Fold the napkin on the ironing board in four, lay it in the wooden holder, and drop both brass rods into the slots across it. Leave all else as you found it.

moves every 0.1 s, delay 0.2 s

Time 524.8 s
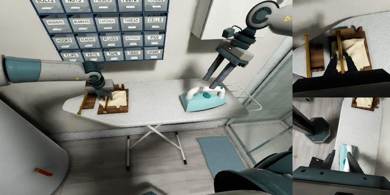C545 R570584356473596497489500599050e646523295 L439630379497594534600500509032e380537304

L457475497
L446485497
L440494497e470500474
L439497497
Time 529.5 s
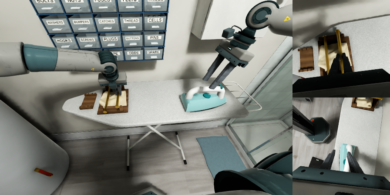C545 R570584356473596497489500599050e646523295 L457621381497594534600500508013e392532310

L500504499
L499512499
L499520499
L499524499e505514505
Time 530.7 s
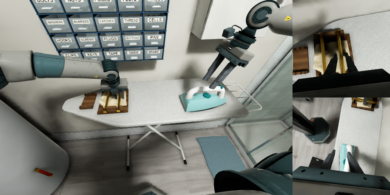C545 R570584356473596497489500599050e646523295 L457630381497594534600500508032e394537312

L500488498
L499477498500500500518
L496462497
L491454494
L482450489
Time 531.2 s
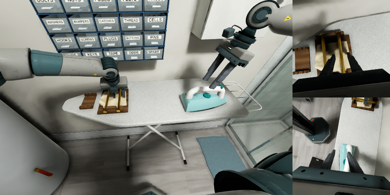C545 R570584356473596497489500599050e646523295 L457626381497594534600501508050e393535311

L474452484e476471479
L467455480e471471474
L465459479
L468466481
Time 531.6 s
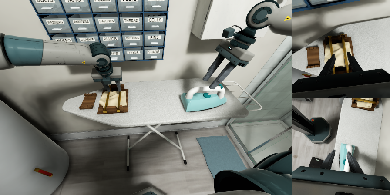C545 R570584356473596497489500599050e646523295 L451611378497594534600500508050e388527307

L475473485
L484483490
hold
hold
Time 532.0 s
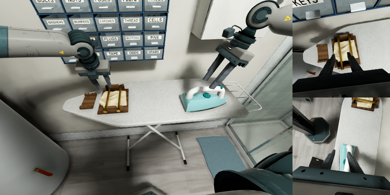C545 R570584356473596497489500599050e646523296 L442600373497594534600500508050e379519298

hold
hold
hold
hold
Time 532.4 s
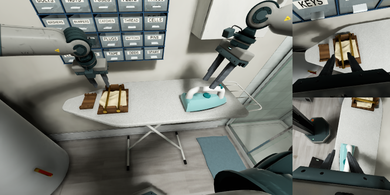C545 R570584356473596497489500599050e646523295 L440599372497594534600500508050e377518297

hold
hold
hold
hold
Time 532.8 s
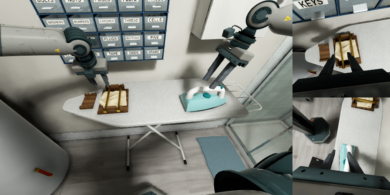C545 R570584356473596497489500599050e646523295 L440599372497594534600501508050e377518297

hold
hold
hold
hold
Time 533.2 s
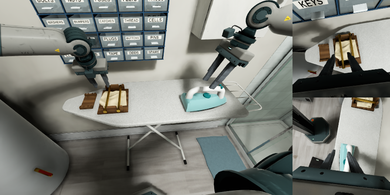C545 R570584356473596497489500599050e646523295 L440599372497594534600501508050e377518297

done
